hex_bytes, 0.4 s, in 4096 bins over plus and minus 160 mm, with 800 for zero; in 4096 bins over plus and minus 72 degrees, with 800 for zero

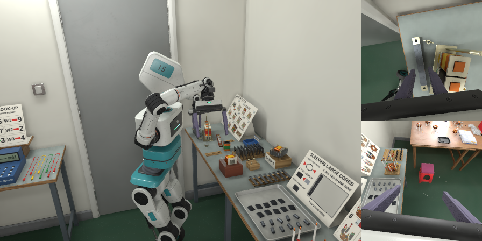R 125 594 1250, 6 77 -64, -100 0 -10, 128. L 91 977 2205, 0 100 0, 97 0 23, 39. Base. Camera 1060, -2 38 92, 100 5 0

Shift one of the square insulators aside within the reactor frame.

8008008008008008000006F7A1F48E8098078DB82D800800800
